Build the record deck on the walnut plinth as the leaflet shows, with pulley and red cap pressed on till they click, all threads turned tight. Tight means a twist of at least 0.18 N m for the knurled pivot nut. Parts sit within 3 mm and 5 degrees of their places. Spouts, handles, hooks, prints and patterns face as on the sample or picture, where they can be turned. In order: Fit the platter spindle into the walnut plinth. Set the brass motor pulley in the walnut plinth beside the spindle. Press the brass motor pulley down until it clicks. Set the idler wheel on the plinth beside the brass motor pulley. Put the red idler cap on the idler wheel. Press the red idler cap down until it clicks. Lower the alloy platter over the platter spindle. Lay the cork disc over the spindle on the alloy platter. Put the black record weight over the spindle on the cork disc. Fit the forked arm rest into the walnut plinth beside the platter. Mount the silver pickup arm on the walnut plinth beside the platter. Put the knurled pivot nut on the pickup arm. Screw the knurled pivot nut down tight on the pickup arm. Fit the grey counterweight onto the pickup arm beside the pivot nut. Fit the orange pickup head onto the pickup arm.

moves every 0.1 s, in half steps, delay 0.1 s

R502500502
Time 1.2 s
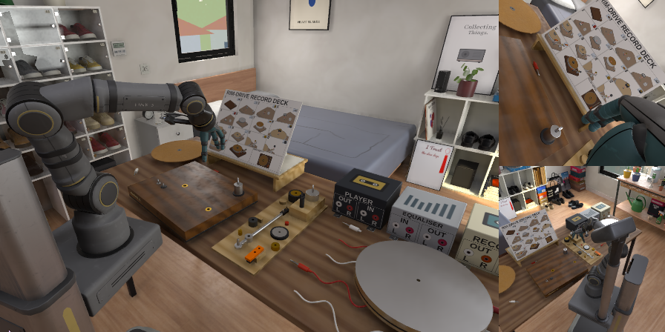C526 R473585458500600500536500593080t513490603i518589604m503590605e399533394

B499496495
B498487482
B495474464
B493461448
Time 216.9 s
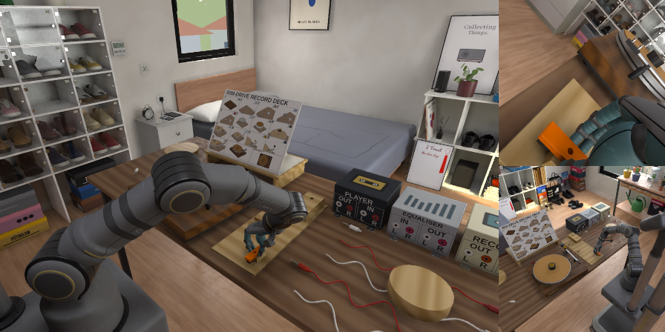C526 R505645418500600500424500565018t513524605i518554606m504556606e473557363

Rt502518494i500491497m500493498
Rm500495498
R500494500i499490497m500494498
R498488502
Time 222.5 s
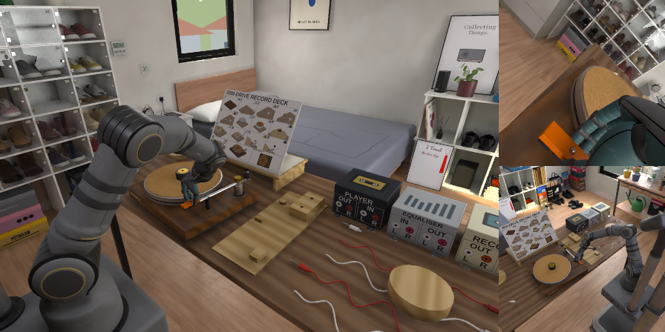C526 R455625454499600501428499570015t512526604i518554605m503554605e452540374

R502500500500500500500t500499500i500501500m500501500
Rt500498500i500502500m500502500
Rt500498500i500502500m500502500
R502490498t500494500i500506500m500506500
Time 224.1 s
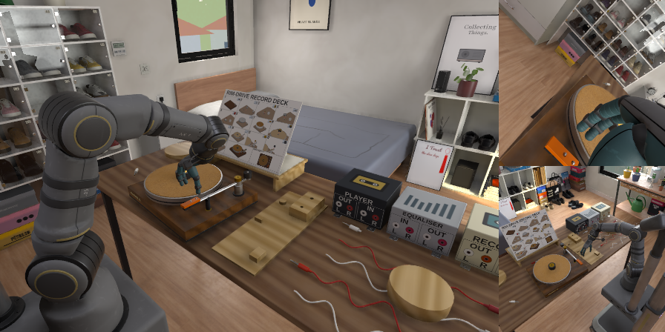C526 R458603440499600501428499569060t513503605i518575606m503575606e437531364

hold
hold
hold
hold
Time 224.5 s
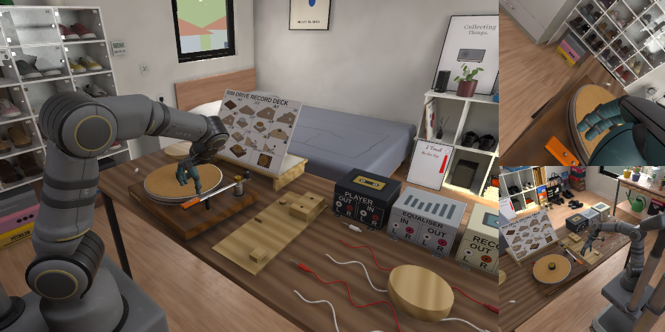C526 R458603440499600501428499569060t513503605i518575606m503575606e437531364

hold
hold
hold
hold
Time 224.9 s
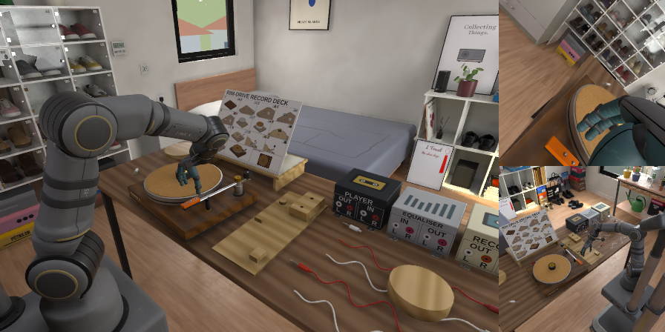C526 R458603440499600501428499569060t513503605i518575606m503575606e437531364

done
